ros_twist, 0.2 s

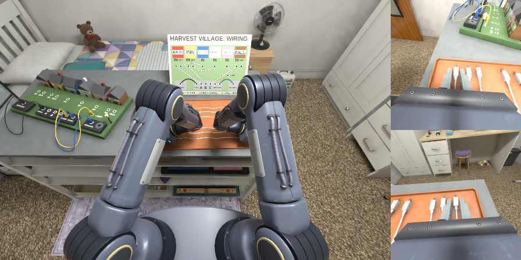R 493 -302 19, 2 -86 -51, -100 -3 0, 18. L 480 200 19, -2 85 -52, 100 3 0, 18. Base. Head 0 54. Camera 36 0 697, 58 0 -81, 0 -100 0

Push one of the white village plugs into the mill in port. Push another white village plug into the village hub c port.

right_twist: {linear: {x: 0.000, y: -0.001, z: 0.002}, angular: {x: -0.02, y: 0.03, z: 0.00}}
right_gripper: {position: 0.000}
left_twist: {linear: {x: 0.003, y: 0.000, z: -0.001}, angular: {x: 0.00, y: 0.00, z: 0.00}}
left_gripper: {position: 0.000}
cmd_vel: {linear: {x: 0.000, y: 0.000}, angular: {z: 0.00}}
head: {pan: 0.00, tilt: 0.00}
